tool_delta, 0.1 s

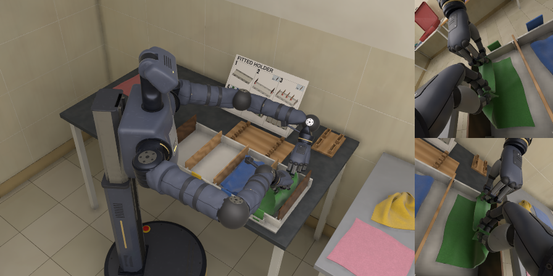R 311 1231 1101, 6 99 9, 77 -10 63, 1, tips 15 41 122, 23 57 125, 6 56 124, -10 43 56, -22 42 51. L 381 1228 1192, -7 100 -8, 39 9 92, 1, tips 16 -40 123, 23 -58 125, 6 -56 125, -10 -43 56, -22 -42 51. Base. Camera 1336, 2 66 75, 100 -2 0

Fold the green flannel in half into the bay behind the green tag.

R499498506503500500499t502512496i499493497m499493497r500500500l501499501 L499502507498500500499t501487495i499507498m500507497r500500500l501501500 B500500500
